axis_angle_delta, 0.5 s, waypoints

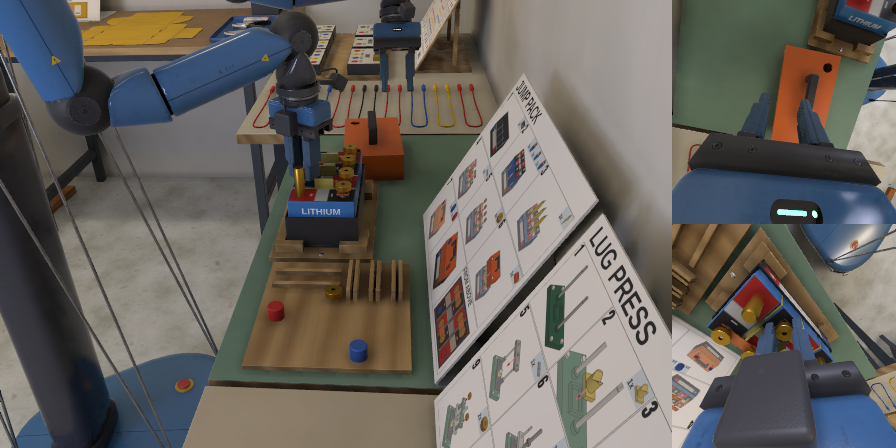R 450 -72 116, 0 0 -100, -81 59 0, 25. L 636 218 160, -2 -41 -91, -100 4 0, 40. Base. Camera 513 -1028 570, -1 86 -51, 100 -1 -4

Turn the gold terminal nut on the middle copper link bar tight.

right position: 0.0 0.0 0.1; rotation: 0.00 0.00 -1.00 14.3; gripper: 4.0
left position: 0.0 0.0 0.0
base: 0.0 0.0 0.0
